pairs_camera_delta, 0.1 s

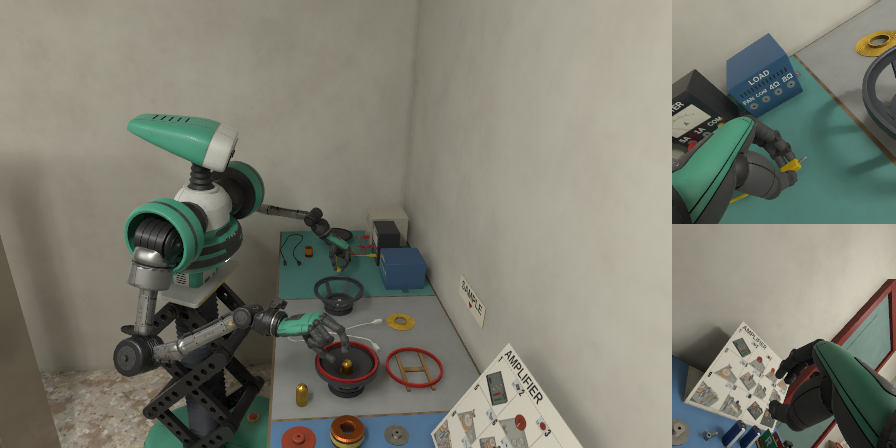R 2 284 1008, 67 73 -8, 66 -65 -38, 29, tips 15 25 124, 23 68 125, 6 69 126, -10 40 66, -21 39 59. L 13 168 1757, -4 97 22, -99 -1 -11, 7, tips 15 -33 125, 23 -56 125, 7 -55 125, -10 -42 56, -22 -42 51. Base. Camera 886, 2 -92 -38

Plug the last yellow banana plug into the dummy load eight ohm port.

R: position x=+0 y=+0 z=+0 grip=+1 thumb thumb_x=+0 thumb_y=+0 thumb_z=+0 index index_x=+0 index_y=+0 index_z=+0 middle middle_x=+0 middle_y=+0 middle_z=+0 little little_x=+0 little_y=+0 little_z=+0 | L: position x=+5 y=-2 z=-5 rotation rx=-8.8 ry=-8.3 rz=+3.7 grip=-7 thumb thumb_x=+3 thumb_y=-29 thumb_z=-12 index index_x=-2 index_y=+12 index_z=-5 middle middle_x=-2 middle_y=+13 middle_z=-7 ring ring_x=+0 ring_y=+0 ring_z=+0 little little_x=+0 little_y=+0 little_z=+0 | base forward=+0 left=+0 turn_left=+0.0
